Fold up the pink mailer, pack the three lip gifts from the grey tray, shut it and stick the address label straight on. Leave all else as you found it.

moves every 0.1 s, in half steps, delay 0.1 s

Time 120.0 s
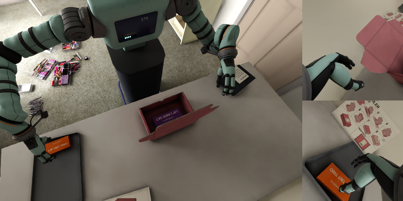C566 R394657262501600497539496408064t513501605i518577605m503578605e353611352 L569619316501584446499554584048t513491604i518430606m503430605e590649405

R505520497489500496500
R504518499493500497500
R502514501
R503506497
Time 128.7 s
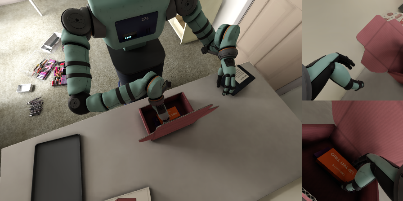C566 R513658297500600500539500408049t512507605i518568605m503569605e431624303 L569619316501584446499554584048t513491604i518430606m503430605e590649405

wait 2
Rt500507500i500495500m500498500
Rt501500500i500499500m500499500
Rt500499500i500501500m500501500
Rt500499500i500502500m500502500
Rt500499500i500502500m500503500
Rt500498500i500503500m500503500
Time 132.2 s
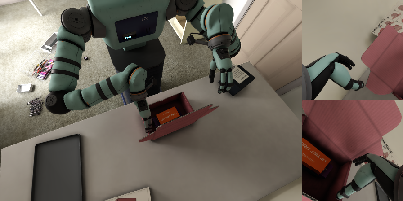C566 R494647292500599484527484405081t512489603i518589604m503590605e417616301 L551597307509589456482545588048t513491604i518430606m503430605e591619369

L440468448506488501500e450444430
L441480440505490503500e440464438
L442488436505490503500e436478445
L449494442502492501500
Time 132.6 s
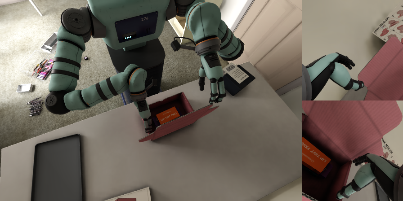C566 R494646292500599484527484405081t512489603i518589604m503590605e416616301 L538592293512592462473540588048t513491604i518430606m503430605e579608355

L458496452502494501500
L472496470500496502500
L487498489
hold
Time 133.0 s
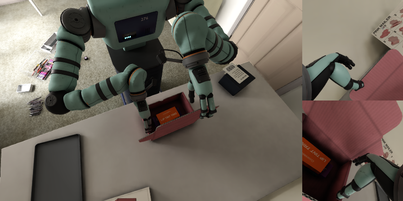C566 R494646292500599484527484405081t512489603i518589604m503590605e416616301 L532592285513592464470539587048t513491604i518430606m503430605e571606350

hold
hold
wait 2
R501498504 L499496504
hold
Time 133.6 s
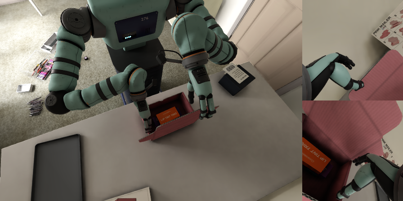C566 R494647292500599484527484405081t512489603i518589604m503590605e417616301 L532592286513592463470539587048t513491604i518430606m503430605e571606350

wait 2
R500498502 L501498504
hold
Re498502511 L500498502e502496510
R501498504e496494517 L499498502e502490516
Re494486520 Le503486522
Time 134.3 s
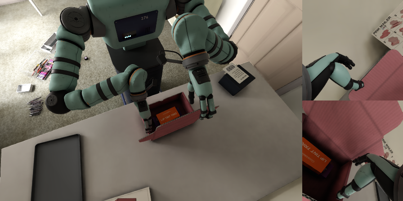C566 R494647292500599484527485405081t512489603i518589604m503590605e416615302 L532592285513592463470539587048t513491604i518430606m503430605e572605352

R499500504e494484520 L499502506e504486524
Re493478522 Le504482526
Re495476522 Le504478526
Re494474520 Le504476526
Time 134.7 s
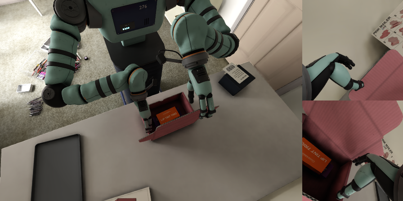C566 R494647292499599484527484405081t512489603i518589604m503590605e415610307 L532592286513592463470539587048t513491604i518430606m503430605e572600357

Re496472519 L500498502e502476524
R499498502e498472519 Le501476522
R499496502e500474516 Le501478520
Re499478513 L499498504e502480516
